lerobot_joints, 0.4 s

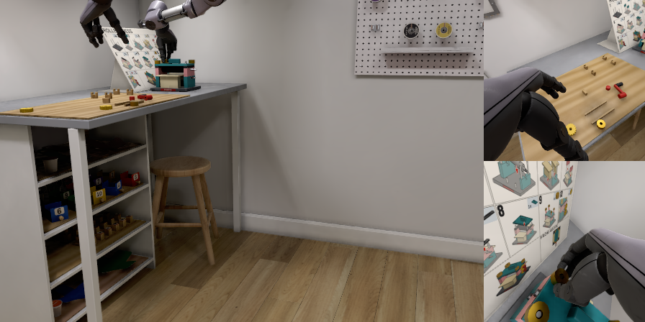R joints -3 18 80 -19 -72 86, 386 -499 932, 0 1 -100, 19 -98 -1, 18, tips 14 30 124, 22 65 125, 5 62 124, -12 42 56, -28 40 51. L joints -55 15 135 38 -46 -7, 159 200 1010, -12 -41 -91, -98 22 3, 96, tips 15 10 124, 26 -104 125, 5 -104 126, -11 -40 66, -27 -38 59. Torso joints 774. Base. Camera -689 1386 998, 34 -91 -24, -94 -35 -1
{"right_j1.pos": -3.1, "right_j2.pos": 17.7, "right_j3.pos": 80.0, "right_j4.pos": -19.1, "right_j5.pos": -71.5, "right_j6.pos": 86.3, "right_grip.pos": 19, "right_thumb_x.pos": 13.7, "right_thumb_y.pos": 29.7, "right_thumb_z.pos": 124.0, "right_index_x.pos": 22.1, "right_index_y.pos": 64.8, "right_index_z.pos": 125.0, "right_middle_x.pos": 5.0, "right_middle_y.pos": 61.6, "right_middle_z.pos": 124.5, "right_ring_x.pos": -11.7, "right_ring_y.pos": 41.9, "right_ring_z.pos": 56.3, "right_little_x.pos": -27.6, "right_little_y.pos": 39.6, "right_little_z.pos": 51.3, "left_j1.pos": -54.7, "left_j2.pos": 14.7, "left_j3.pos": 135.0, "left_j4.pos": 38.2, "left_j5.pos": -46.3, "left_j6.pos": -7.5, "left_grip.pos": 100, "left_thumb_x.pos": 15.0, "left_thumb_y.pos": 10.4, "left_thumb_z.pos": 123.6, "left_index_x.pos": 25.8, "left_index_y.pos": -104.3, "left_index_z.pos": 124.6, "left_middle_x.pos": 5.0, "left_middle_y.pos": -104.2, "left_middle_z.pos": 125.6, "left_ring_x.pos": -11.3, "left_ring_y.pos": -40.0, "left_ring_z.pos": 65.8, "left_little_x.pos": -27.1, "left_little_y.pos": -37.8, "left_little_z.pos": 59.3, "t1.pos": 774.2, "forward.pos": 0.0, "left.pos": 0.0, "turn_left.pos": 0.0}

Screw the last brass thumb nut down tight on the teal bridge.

{"right_j1.pos": 15.4, "right_j2.pos": 14.7, "right_j3.pos": 59.1, "right_j4.pos": -15.9, "right_j5.pos": -96.9, "right_j6.pos": 125.4, "right_grip.pos": 4, "right_thumb_x.pos": 17.2, "right_thumb_y.pos": 45.5, "right_thumb_z.pos": 119.2, "right_index_x.pos": 21.2, "right_index_y.pos": 56.3, "right_index_z.pos": 122.6, "right_middle_x.pos": 5.0, "right_middle_y.pos": 56.6, "right_middle_z.pos": 121.9, "right_ring_x.pos": -11.5, "right_ring_y.pos": 41.5, "right_ring_z.pos": 57.0, "right_little_x.pos": -27.3, "right_little_y.pos": 39.1, "right_little_z.pos": 51.9, "left_j1.pos": -54.6, "left_j2.pos": 14.7, "left_j3.pos": 135.0, "left_j4.pos": 38.3, "left_j5.pos": -46.4, "left_j6.pos": -7.5, "left_grip.pos": 100, "left_thumb_x.pos": 15.2, "left_thumb_y.pos": 11.1, "left_thumb_z.pos": 123.3, "left_index_x.pos": 25.9, "left_index_y.pos": -104.6, "left_index_z.pos": 125.4, "left_middle_x.pos": 5.0, "left_middle_y.pos": -103.5, "left_middle_z.pos": 125.7, "left_ring_x.pos": -11.5, "left_ring_y.pos": -40.3, "left_ring_z.pos": 65.3, "left_little_x.pos": -27.3, "left_little_y.pos": -37.7, "left_little_z.pos": 59.4, "t1.pos": 774.1, "forward.pos": -0.1, "left.pos": 0.0, "turn_left.pos": 0.0}
